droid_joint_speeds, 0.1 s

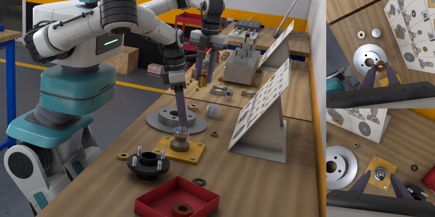R joints 119 21 -113 112 -83 64 70, 431 -35 120, 23 7 -97, 31 -95 0, 72. L joints 120 44 -106 105 -68 90 135, 432 199 194, 0 0 -100, 97 -23 0, 34. Torso joints 307. Base. Camera 733 -1310 625, -26 90 -35, 94 31 10

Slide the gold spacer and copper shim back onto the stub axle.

[0.30, 0.08, 0.30, -0.16, 0.46, 0.37, -0.28, 0.44, 0.07, -0.61, -0.06, -0.18, 0.20, -0.22, 0.34, 0.84, 0.009, 0.000, 0.000, 0.00]
